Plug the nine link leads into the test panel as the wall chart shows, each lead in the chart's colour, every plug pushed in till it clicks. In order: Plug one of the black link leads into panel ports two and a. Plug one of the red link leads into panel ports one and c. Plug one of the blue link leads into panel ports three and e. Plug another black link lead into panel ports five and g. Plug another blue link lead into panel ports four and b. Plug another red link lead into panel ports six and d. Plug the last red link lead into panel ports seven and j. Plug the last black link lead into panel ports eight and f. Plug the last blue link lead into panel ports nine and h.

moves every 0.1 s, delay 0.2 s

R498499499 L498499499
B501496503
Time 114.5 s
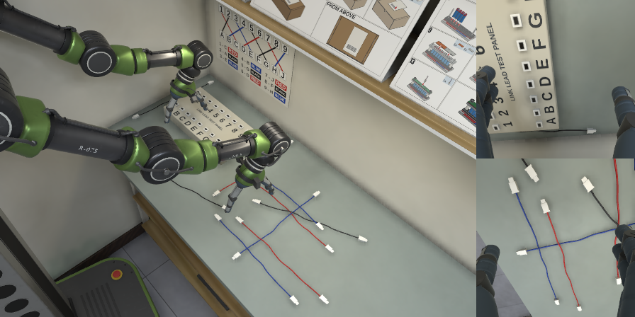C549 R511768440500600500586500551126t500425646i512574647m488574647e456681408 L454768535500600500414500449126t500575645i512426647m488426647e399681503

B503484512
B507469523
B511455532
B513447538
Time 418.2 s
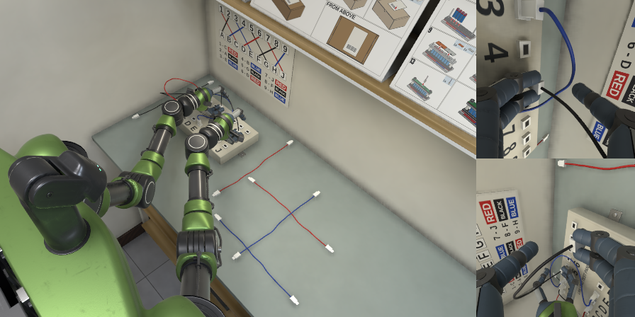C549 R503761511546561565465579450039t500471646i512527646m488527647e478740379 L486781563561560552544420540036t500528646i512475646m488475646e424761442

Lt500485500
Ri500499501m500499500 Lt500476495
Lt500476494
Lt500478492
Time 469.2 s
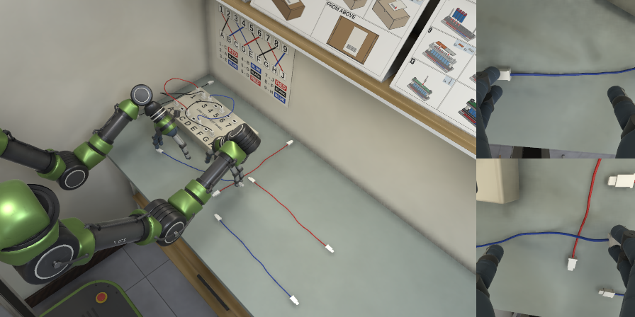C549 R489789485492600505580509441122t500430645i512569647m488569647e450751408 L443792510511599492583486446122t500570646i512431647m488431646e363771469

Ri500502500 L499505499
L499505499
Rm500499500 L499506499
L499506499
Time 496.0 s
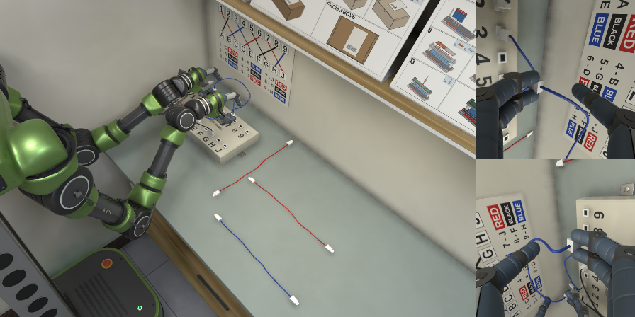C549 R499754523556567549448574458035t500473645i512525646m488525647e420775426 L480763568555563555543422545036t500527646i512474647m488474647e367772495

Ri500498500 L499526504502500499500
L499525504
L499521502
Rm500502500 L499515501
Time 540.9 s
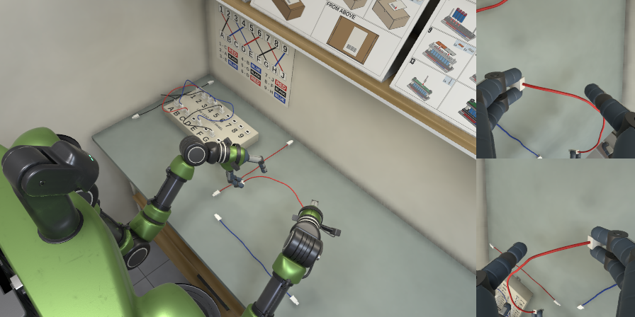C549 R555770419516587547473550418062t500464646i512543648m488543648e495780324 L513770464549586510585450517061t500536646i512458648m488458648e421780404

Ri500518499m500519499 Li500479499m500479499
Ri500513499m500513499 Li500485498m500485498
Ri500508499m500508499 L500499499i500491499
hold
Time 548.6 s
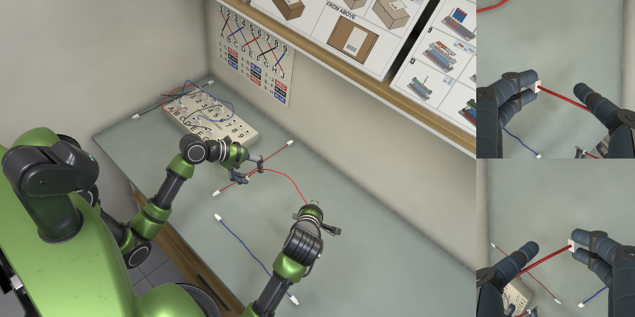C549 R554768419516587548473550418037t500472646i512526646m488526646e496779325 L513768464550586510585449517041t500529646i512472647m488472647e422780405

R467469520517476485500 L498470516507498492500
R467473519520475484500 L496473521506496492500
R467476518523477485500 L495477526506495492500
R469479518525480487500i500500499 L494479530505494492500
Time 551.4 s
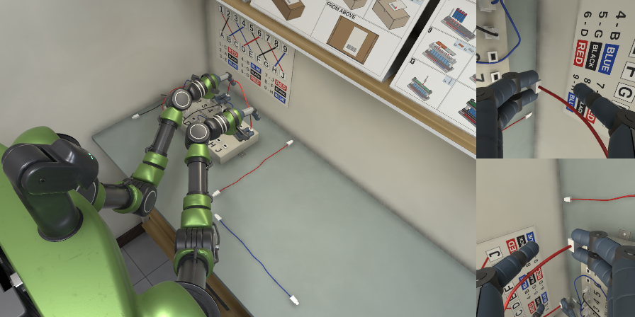C549 R513753505559564550451577459037t500472646i512526646m488526647e476741384 L493758554557562554546421541040t500529646i512472646m488472647e425766439

hold
Li500499500
Rm500501500
Ri500500501
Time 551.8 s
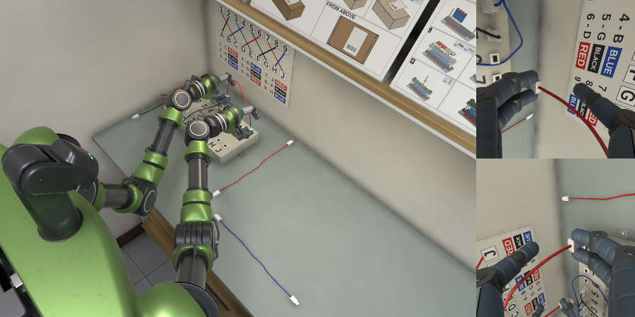C549 R513754506559565549451576458036t500472646i512526646m488526646e476740385 L492759554557562554546421542040t500529646i512472646m488472646e425766439

L500498498
R501498497
hold
L500498498
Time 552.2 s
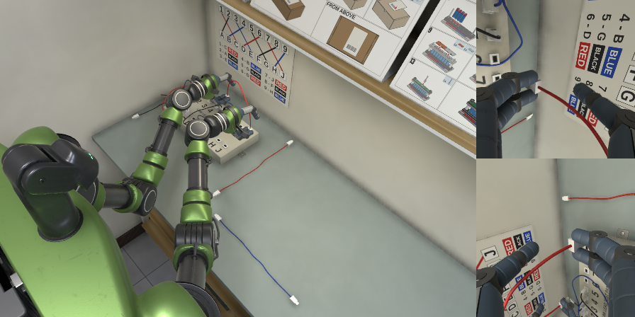C549 R513754506559565549451576458037t500472646i512526647m488526646e476740385 L492759554557562554546421542040t500529646i512472646m488472646e425766439

Ri500500499m500500501
hold
hold
hold
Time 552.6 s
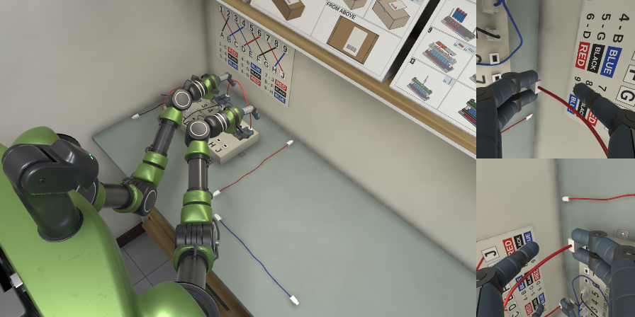C549 R513753506559565549451576458037t500472646i512526647m488526646e476740385 L493758554557562554546421542040t500529646i512472646m488472646e425766439

L500499499m500500501
L500505499
L500512500
L500519501i500500501m500501500
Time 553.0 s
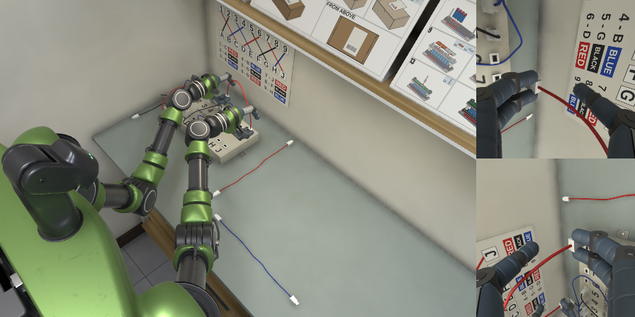C549 R513753506559565549451576458037t500472646i512526647m488526647e476740385 L493758554557562554546421542040t500529646i512472646m488472646e425766439

Rm500500499 L500521502
L499521502
L499521501499501500500
L499521501
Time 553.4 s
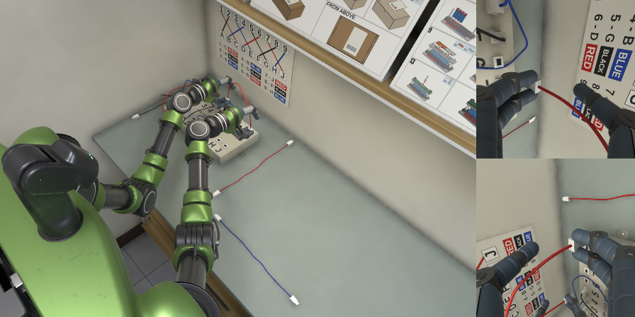C549 R513753506559565549451576458037t500472646i512526647m488526647e476740385 L493763555557562554546421542041t500529646i512472647m488472647e424766439

L500521501
L500521502500500499500i500500499m500501499
L500520501
L500516501i500500499
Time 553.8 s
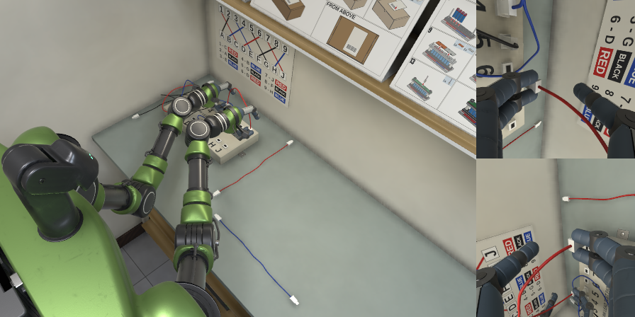C549 R513753506559565549451576458037t500472646i512526646m488526646e476740385 L492771556557562553546422542040t500529646i512472647m488472647e424767438

L500512499
Rm500500501 L500507499
L500504498
hold
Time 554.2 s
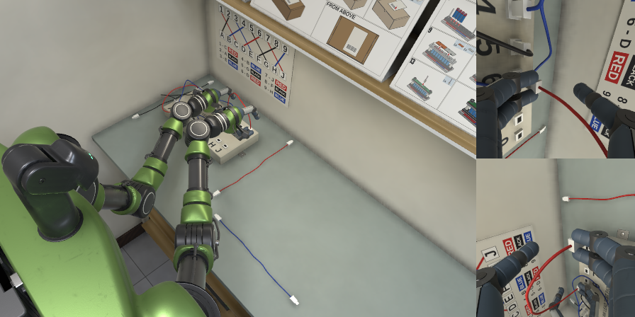C549 R513753506559565549451576458037t500472646i512526646m488526646e476740385 L493777556558562553545421542040t500529646i512473646m488473646e424767438

hold
hold
L500500498i500499501m500500501
L501500498
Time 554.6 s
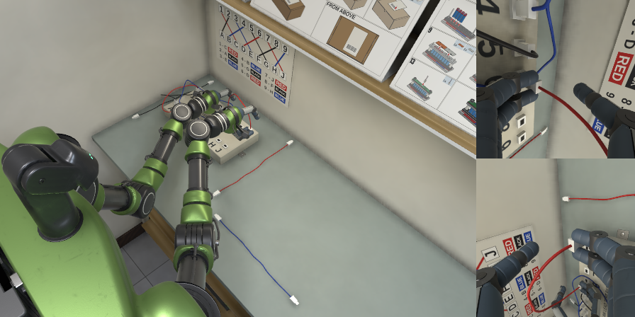C549 R513753506559565549451576458037t500472646i512526646m488526647e476740385 L493779556558562553545421542040t500529646i512473646m488473646e424767438

L501501498m500500501
L501501499
Ri500500501m500500499 L500502499
L499503499
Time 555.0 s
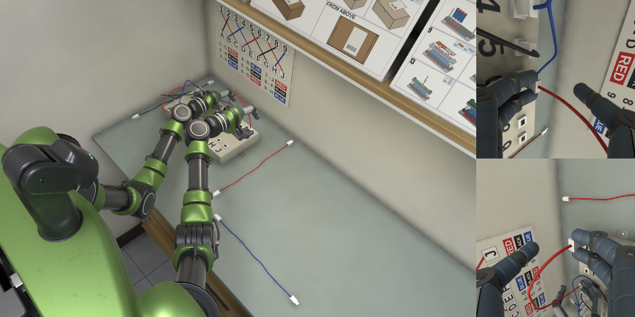C549 R513753506559565549451576458037t500472646i512526646m488526647e476740385 L493779556558562553545421542040t500529646i512472647m488472647e424767438

L499504498m500500499
L499505498m500499499
hold
Li500497500m500497500
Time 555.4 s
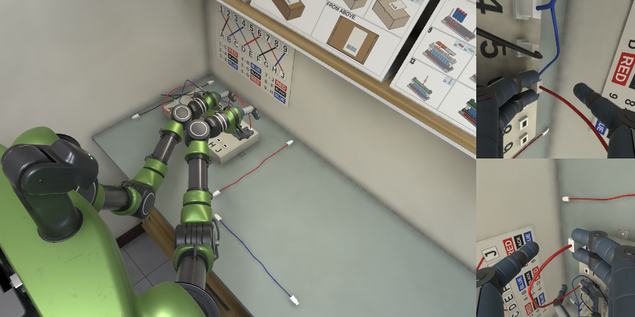C549 R513753506559565549451576458037t500472646i512526647m488526646e476740385 L493780556558562553545421542038t500529646i512474647m488474646e424767438

Ri500500499 Lm500496501
Li500496500m500495501
Li500495501
Lm500494502
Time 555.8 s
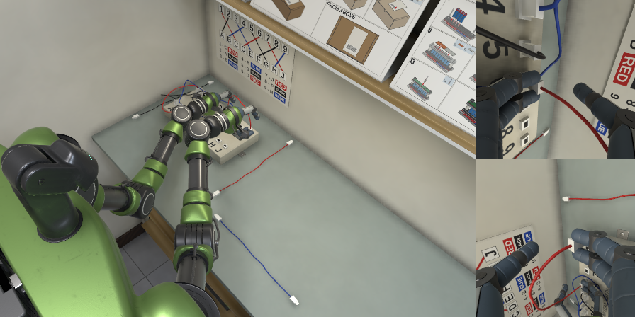C549 R513753506559565549451576458037t500472646i512526647m488526646e476740385 L493781556558562553545421542038t500529646i512475646m488475645e423767438

Ri500501500m500500501 Li500495501m500494502
Li500494501m500493502
Lt500481500
Lt500475495i500495501m500494501
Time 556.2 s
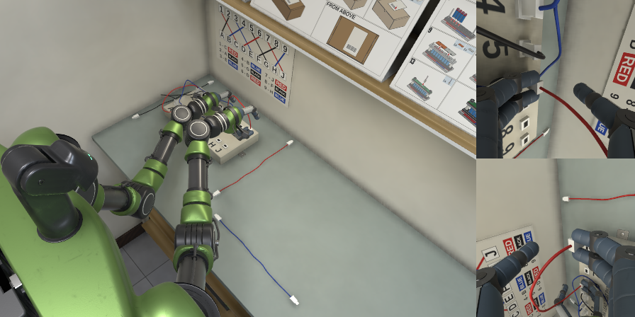C549 R513753506559565549451576458037t500472646i512526646m488526647e476740385 L493780556558562553545421542038t500529646i512474646m488474646e423767438

Lt500474493m500495501
Lt500477491i500496501
hold
hold
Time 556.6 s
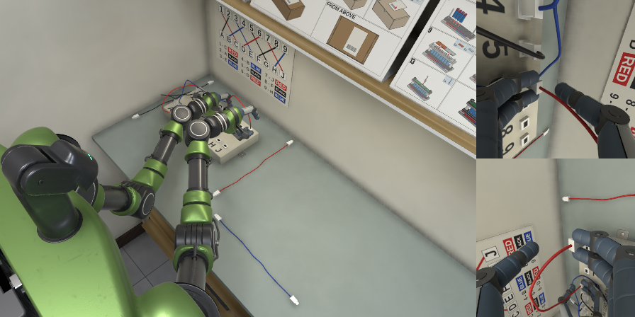C549 R513753506559565549451576458037t500472646i512527646m488526647e476740385 L493780556558562553545421542014t500505641i512473646m488474646e424767438

Ri500500501
Ri500499500m500500499
Ri500499500
hold
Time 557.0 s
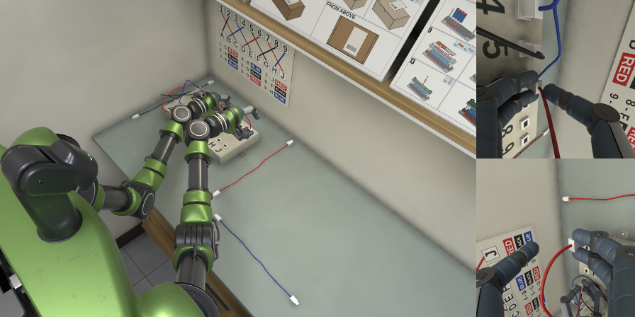C549 R513753506559565549451576458037t500472646i512527647m488526647e476740385 L492780556558562553545421542005t500495638i512473646m488473646e423767438

hold
L501506498
L501510498
L501514498
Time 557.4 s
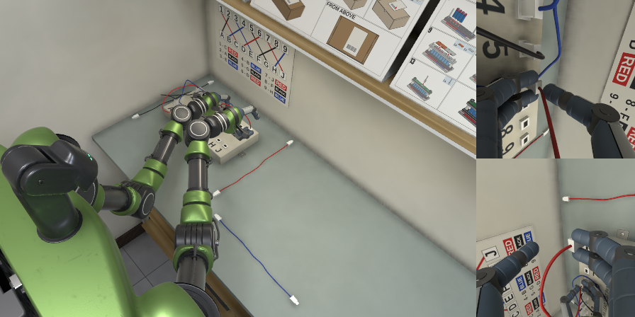C549 R513753506559565549451576458037t500472646i512526647m488526646e476740385 L492780556558562553545421542005t500495638i512473646m488473646e423767438

L501515498
Rm500500501 L501517498
L501516498
R500500500 L501515498
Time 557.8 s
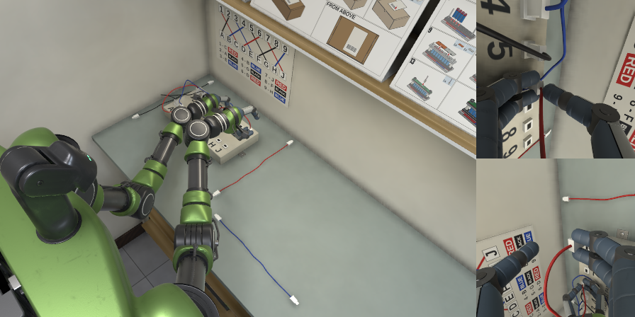C549 R513753505559565549451576458037t500472646i512526647m488526646e476740385 L492782556558562554545421542003t500495638i512475646m488475646e423767437

hold
hold
hold
L502511499t500502501i500495502m500495502
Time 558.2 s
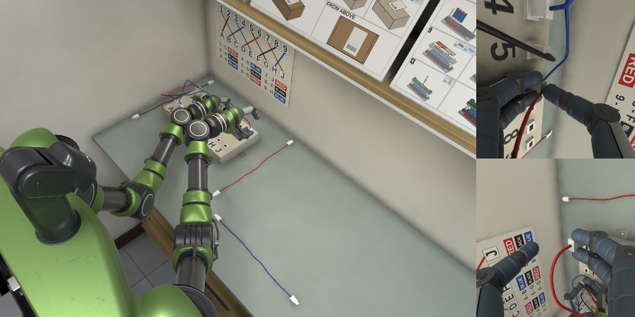C549 R513753505559564549451576458037t500472646i512526647m488526647e476740385 L492783556558561554545421542000t500495638i512478645m488478645e423767437

L502504499t500538508i500496502m500496502
L501497498t500551506i500485502m500485502
L501495498t500562502i500472502m500472502
Rm500500499 L500494497t500536499i500459500m500459500
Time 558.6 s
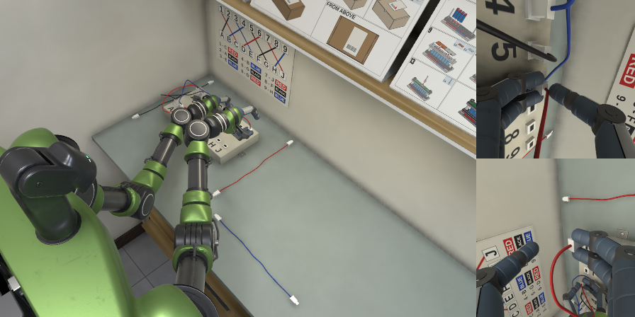C549 R513753506559565549451576458037t500472646i512526647m488526647e476739385 L492784556558562553545421542015t500511643i512480645m488480645e423767437

L498498495t500513500i500458498m500458498
L497500494t500498502i500464496m500464496
L496501495i500480497m500473496
L495503494i500484497m500476495
